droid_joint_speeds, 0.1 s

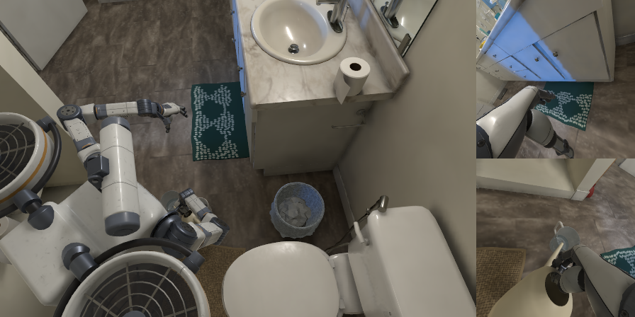R joints 26 5 -91 72 38 -56 -16, 193 65 272, -7 -38 -92, -7 92 -37, 0, tips 17 51 120, 24 62 124, 4 62 123, -12 56 118, -27 62 109. L joints 80 82 -91 117 56 -53 47, 442 300 592, 0 0 -100, -100 0 0, 96, tips 15 12 123, 21 -106 124, 4 -106 125, -13 -107 122, -28 -104 102. Torso joints 242. Camera 33 -455 1645, 36 33 -87, 64 -77 -3

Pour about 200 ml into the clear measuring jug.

[-0.05, 0.24, 0.06, 0.07, 0.16, 0.46, -0.29, 1.00, 0.000, 0.000, 0.000, 0.000, 0.000, 0.000, 0.000, 0.000, 0.000, 0.000, 0.000, 0.000, 0.000, 0.000, 0.000, 0.00, 0.00, 0.00, 0.00, 0.00, 0.00, 0.00, 0.00, 0.000, 0.000, 0.000, 0.000, 0.000, 0.000, 0.000, 0.000, 0.000, 0.000, 0.000, 0.000, 0.000, 0.000, 0.000, 0.000]
